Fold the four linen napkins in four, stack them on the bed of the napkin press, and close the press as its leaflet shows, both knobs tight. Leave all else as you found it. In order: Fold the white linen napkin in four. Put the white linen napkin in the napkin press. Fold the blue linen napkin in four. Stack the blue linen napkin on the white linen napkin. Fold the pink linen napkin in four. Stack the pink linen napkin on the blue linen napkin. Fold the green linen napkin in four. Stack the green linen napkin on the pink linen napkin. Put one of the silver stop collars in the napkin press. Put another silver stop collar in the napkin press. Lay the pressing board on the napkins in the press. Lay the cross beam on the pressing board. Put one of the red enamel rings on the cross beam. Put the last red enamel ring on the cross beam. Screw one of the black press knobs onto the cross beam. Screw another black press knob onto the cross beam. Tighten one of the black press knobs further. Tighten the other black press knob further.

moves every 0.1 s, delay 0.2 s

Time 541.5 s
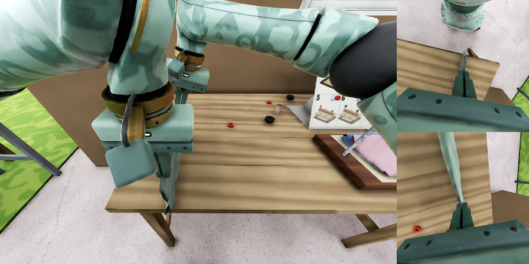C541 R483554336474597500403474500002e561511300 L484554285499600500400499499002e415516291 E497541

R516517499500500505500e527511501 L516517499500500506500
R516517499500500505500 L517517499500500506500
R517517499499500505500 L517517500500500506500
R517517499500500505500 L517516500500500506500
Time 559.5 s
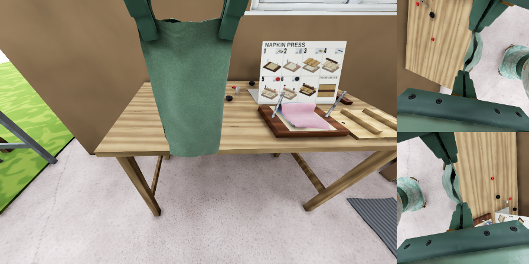C541 R507503309484592537495462592002e580483278 L482503308512592537505536407002e412483269 E497541

B516438500
B517436501
B518434501
B519433501
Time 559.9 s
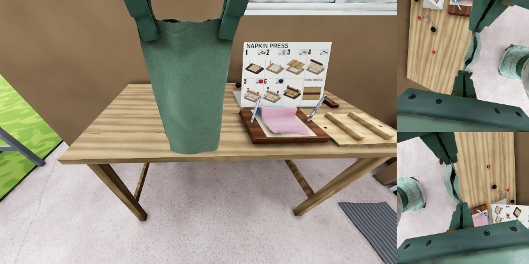C541 R507503309484592537495462592002e577483277 L482503308512592537505536407002e409483268 E497541

B519433500
B518433500
B518433501
B518436501
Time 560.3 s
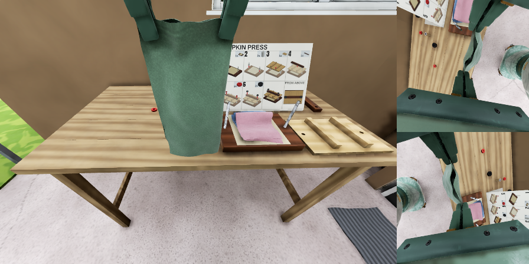C541 R507503309484592537495462592002e577483277 L482503308512592537505536407002e409483268 E497541

B517439501
B516442501
B515446500
B513451500
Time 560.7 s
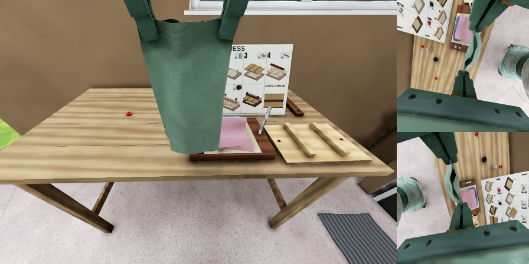C541 R507503309484592537495462592002e580483278 L482503308512592537505536407002e412483269 E497541

B512456500
B510463501
B508468501
B507475500
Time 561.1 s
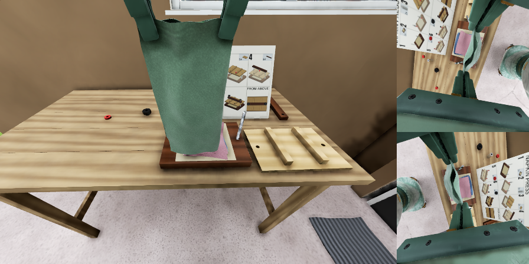C541 R507503309484592537495462592002e578483277 L482503308512592537505536407002e410483268 E497541

B505482500
B503489500
B501495500
hold
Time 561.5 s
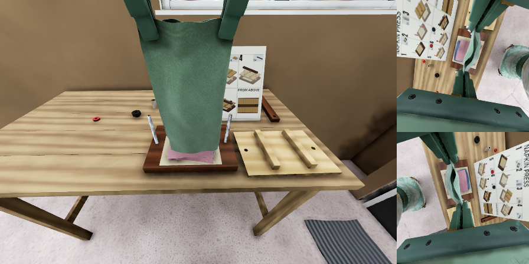C541 R507503309484592537495462592002e580483278 L482503308512592537505536407002e412483269 E497541

hold
hold
hold
hold
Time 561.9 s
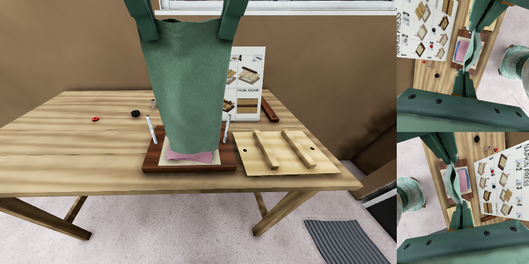C541 R507503309484592537495462592002e580483278 L482503308512592537505537407002e412483269 E497541

hold
hold
hold
hold
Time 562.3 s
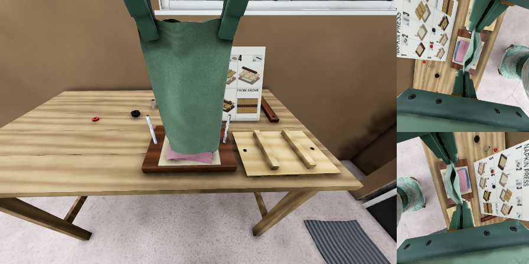C541 R507503309484592537495462592002e580483278 L482503308512592537505536407002e412483269 E497541

hold
R498503499 L498503499
R496508500 L495508500500501500500
R493512502500501500500 L493512502
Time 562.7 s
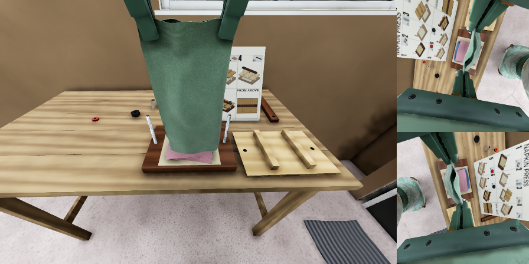C541 R506504309484592537495462592002e580484278 L482504308512592537505537407002e412484269 E497541

R493515503 L492515503500501500500
R495515505499501500500 L494515505
R497513507 L497513507500501500500
R499511510499500500500 L499511511499501500500
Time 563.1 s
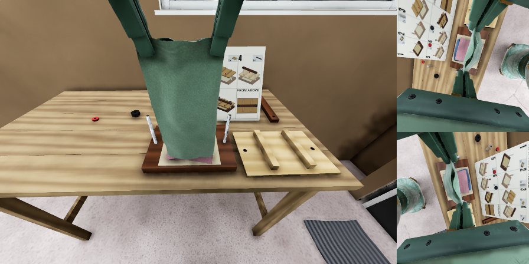C541 R504510310485592536496463593002e579486281 L479510310513592537504537407002e407488271 E497541

R500510514499500500500 L499510514
R500509516498500500500 L500509515499500500500
R500509517 L500509516499500500500
R500509516499500500500 L500509516498500500500
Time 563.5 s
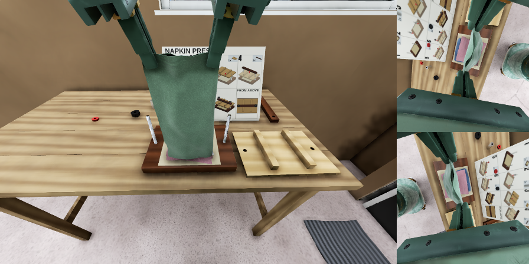C541 R503515316485593534497465594002e578490285 L478515316513593536503536407002e407492275 E497541

R499509515498500500500 L500509516498500500500
R499509515498500500500 L500510515498500500500
R500510515498500500500 L499510514498500500500
R500510514 L499510514498500500500
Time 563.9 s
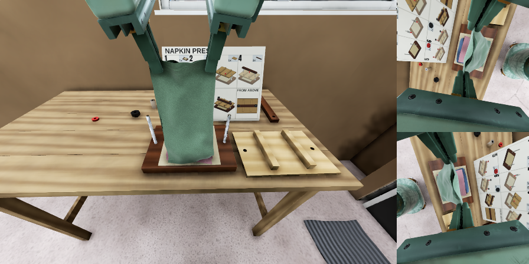C541 R503519324485594531496468595002e577494289 L478519323513594532503532405002e409496279 E497541

R500510514499500500500 L500510514
R500510514498500500500 L500509514499500500500
R499510514498500500500 L500510514498500500500
R499510514498500500500 L499510514498500500500
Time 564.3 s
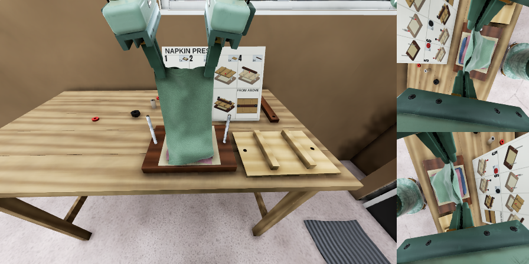C541 R503524331485595528496471596002e575498292 L478524330513595530503530405002e411500283 E497541

R500510514498500500500 L499510514498500500500
R500511514498500500500 L500510514498500500500
R500511514498500500500 L500511514498500500500
R500511514498500500500 L500511513498500500500
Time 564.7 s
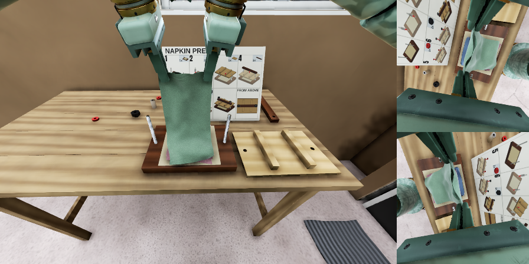C541 R503529337485596525496474597002e572503295 L478529336513596526503526403002e414504286 E497541

R499510513498500500500 L500511513498500500500
R499510513498500500500 L500510513498500499500
R500511514498500500500 L499511514498500499500
R500511514 L499510514498500500500
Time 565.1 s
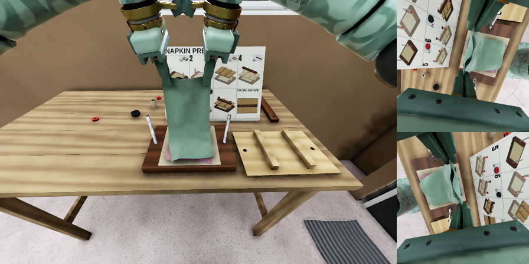C541 R502534343485597522496478597002e570506297 L478534342513596523503523403002e416507288 E497541

R500510514499500500500 L500510514498500500500
R499510513498501500500 L500510514498500500500
R499509513498501500500 L500510513
R500508511499500500500 L499507511499500500500
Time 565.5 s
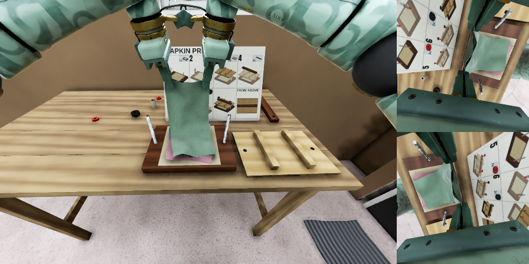C541 R502539350485597518497481598002e565510300 L477539350514597519503519402002e421512292 E497541

R500505508 L500505507
R500502504500500500500 L500502503
L500500500
hold
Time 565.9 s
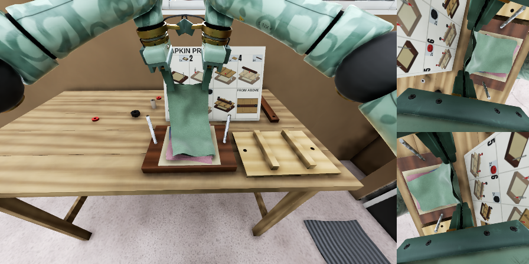C541 R502542354485598517497483598002e562512300 L477542353514597518503517402002e423513293 E497541

hold
hold
hold
R500498499
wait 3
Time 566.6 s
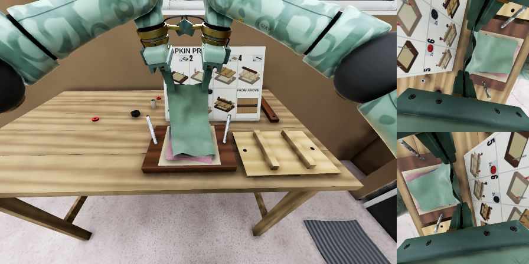C541 R502542354486598517497483598002e562512300 L477542353514597518503518402002e423514293 E497541

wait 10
R501498495500499500500 L501498495500499500500
R502497491501498500500 L502497490501498500500
R502497486503498501500 L502496485502498501500
R502498482504499501500 L502497482503498501500
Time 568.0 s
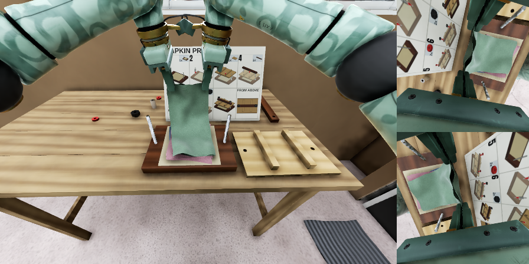C541 R502542352485597517495482598002e564512300 L478542351513597519504519402002e422513292 E497541

R502499480505499500500 L502500480505499500500
R502501479507500500500 L502501479507500500500
R501502479509500501500 L501501479508500500500
R502502480510500501500 L502502479509500501500
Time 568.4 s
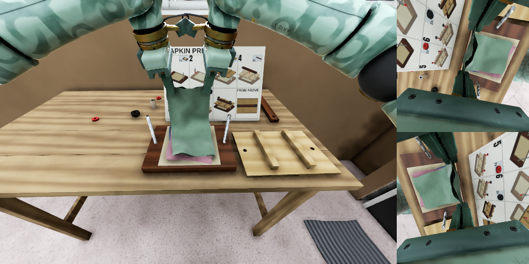C541 R503542344484595526494473596002e574512299 L479542343512595527506527404002e414512290 E497541

R502504481512500500500 L501505481512500501500
R502507482514500500500 L501507482515500501500
R501509482515500501500 L501509482516500501500
R501511482516500501500 L502510482515500501500
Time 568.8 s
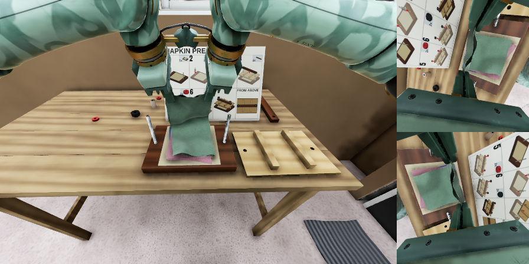C541 R504544336483588544495455589002e582512297 L479544335511588545506545411002e406512287 E497541

R501512483513499500500 L502511483513500501500
R501512485510499500500 L501512485510500501500
R502514487508500501500 L501514487508500501500
R502516487506500500500 L501516488507500501500
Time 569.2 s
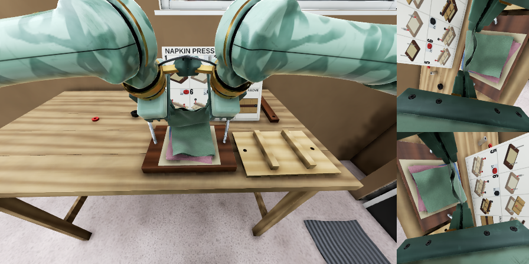C541 R504549329482577561495437578002e587514296 L480549328510578562505562422002e403514285 E497541

R501516488506500500500 L501516488506500500500
R501517489505500500500 L501517489506500500500
R501517491503500500500 L501517491
R501517492 L501517492
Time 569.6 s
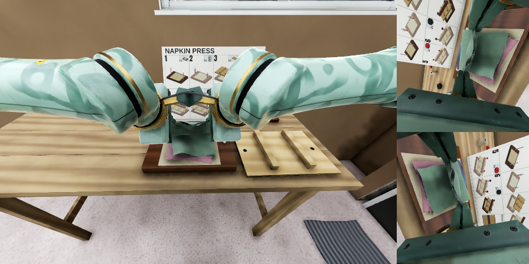C541 R505556324481571568496430571002e588517296 L480556323509571570505570429002e403516286 E497541

R501514494 L501514494
R501510496 L501510495
R500505497
hold
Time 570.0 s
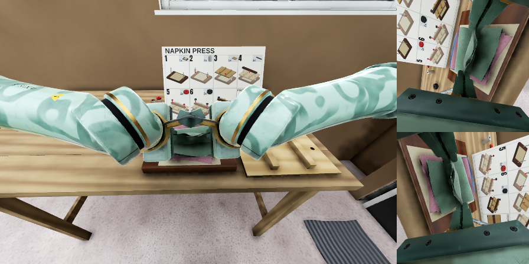C541 R505563322481570569496429571002e587520297 L481563320509570570505570429002e403519287 E497541

hold
hold
hold
R501500497501500500500 L500501497501500500500
R501501494502500500500 L500502494502500500500
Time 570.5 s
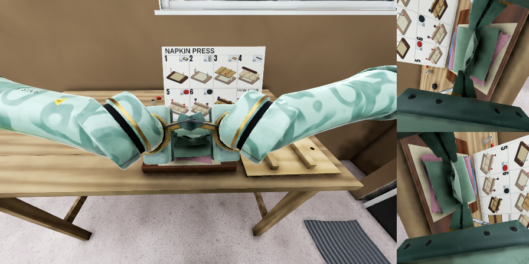C541 R505563321481570569496429571002e587520297 L481563320509571570505570429002e403519287 E497541

R501503491503501500500 L501503490503501501500
R501505489503501500500 L501505488504501501500
R501506489503500500500 L500507488504500500500
R501507489504500500500 L500507489504500500500
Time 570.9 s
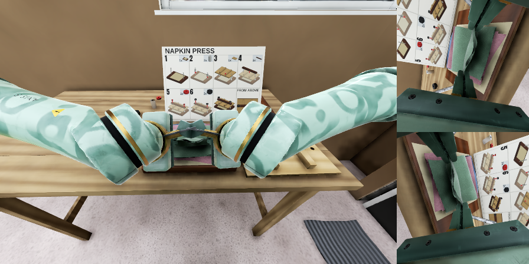C541 R506564318482568571496427568002e586519298 L481564317510568573504573431002e404518288 E497541

R501508490504500500500 L501508490504500500500e507505505
R501508491504500500500 L501509491504500500500
R500508493504500500500 L500508493504500501500
R500506495 L500505495
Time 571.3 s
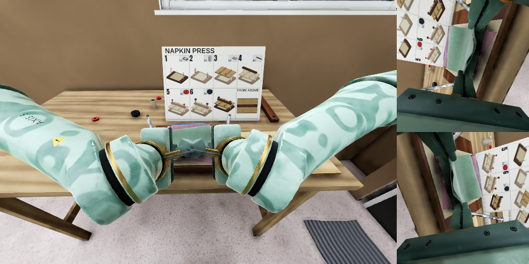C541 R506568314481564575496423564002e583519298 L481568312510563577504577436002e407519289 E497541

R500503497 L500502497501500500500
hold
L500500499
hold
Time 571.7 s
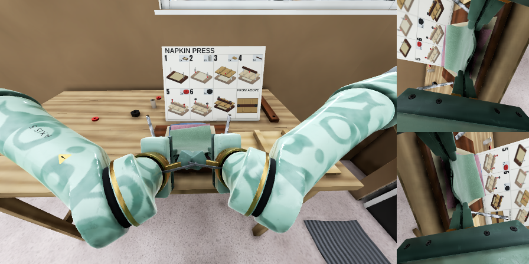C541 R506570312481562577496422562002e581520299 L481570311509561579503579438002e409520290 E497541

R500499500501500500500
hold
L500499500501500500500
R500497501 L500497502
R500496503501500500500 L500496504501499500500
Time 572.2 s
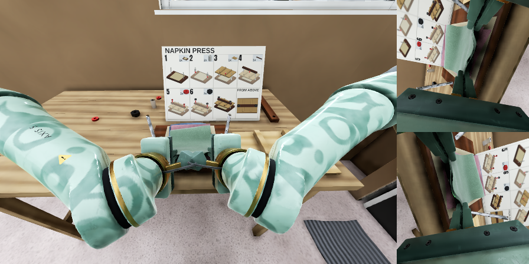C541 R506570312481561577496421561002e581520299 L481570311509561579503579439002e409520290 E497541

R500496505502500500500 L499496506502499500500
R500497507503500500500 L499497507503500500500
R499498507503500500500 L499499507503500500500
R499500508503500500500e501508501 L499500508503500501500
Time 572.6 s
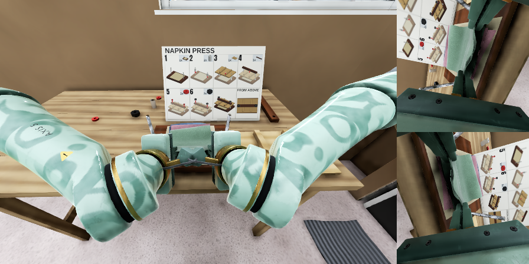C541 R506569314481559578496420560002e581519299 L481569313509559580504580440002e409519290 E497541

R500501508503500500500e502509501 L500500508
R500501507e503508501 L500501507502500500500
R500501505502500500500e502506501 L499501506
R500501504 L500500504502500500500
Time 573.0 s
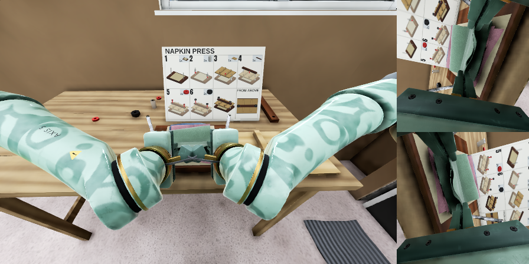C541 R506569318481556581496417556002e582523300 L481569317508557582503582443002e408522290 E497541

hold
hold
R500499499
hold
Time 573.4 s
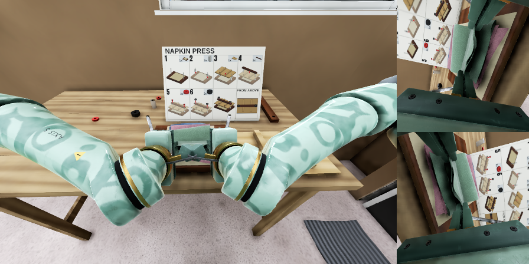C541 R506570320482555582496417555002e582524300 L481570318508555583503583445002e408523291 E497541

R500496499499500500500 L500497499499500500500
R500492500498500500500 L500492500497500499500
R499487501496500500500 L499487501496500499500
R499482501494500500500 L499482502494501500500
R499479502493501500500 L499479503493501500500
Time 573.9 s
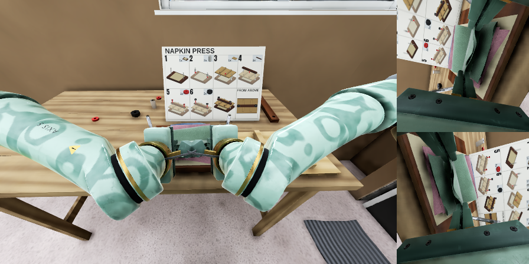C541 R506566320482558580496419558002e584522299 L481567318509558581504581441002e406521289 E497541

R499479503492501500500 L500479504493501499500
R499480505493500500500 L499481505493500499500
R499480507493500500500 L499481507493500499500
R499480509493500500500 L500480510493500499500
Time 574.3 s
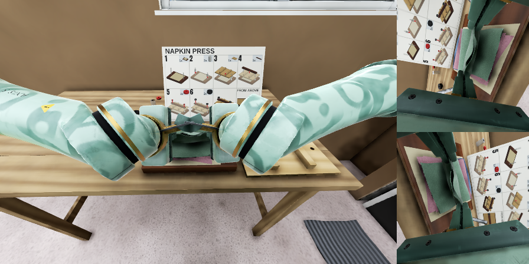C541 R505557322482566573497426567002e586516297 L480558320510567574504574433002e403516286 E497541

R499480512493500500500 L499480512493500499500
R499483514493500500500 L499482514493500500500
R499485515493500500500 L499485515493500500500
R499488516494500500500 L499489516494500500500
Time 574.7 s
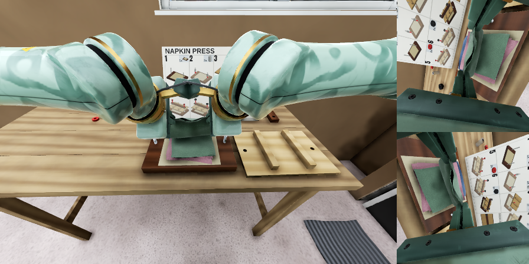C541 R505549327483574565496434575002e587513295 L480549326511575566504566425002e402513285 E497541

R498491517495500500500 L498492517495500500500
R498494519495500500500 L498493519495500499500
R499495521495500500500 L498494520495500499500
R499495521496500500500 L498496520495500500500
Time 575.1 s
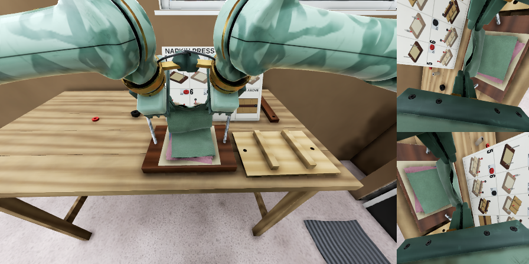C541 R504545335483580557496441581002e585513296 L479545334511580559504558419002e403513285 E497541

R498496520496500500500 L499497520496500500500
R498499519 L499499520
R498502519502500500500 L498502519501500500500
R498506518504500500500 L498506518503500500500
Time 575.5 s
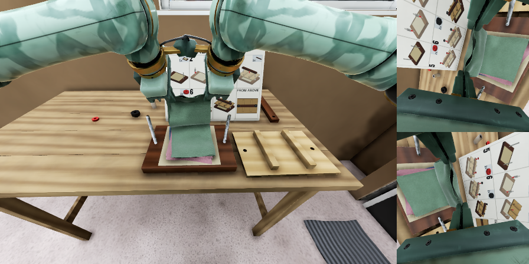C541 R503544344483584552496447585002e581515298 L478545343511584553504553415002e406515288 E497541

R499510517504500500500 L499510516504500500500
R499511514504500500500 L499511514504500500500
R499510510503500501500 L499510511503500500500
R499506506 L499506506502500500500
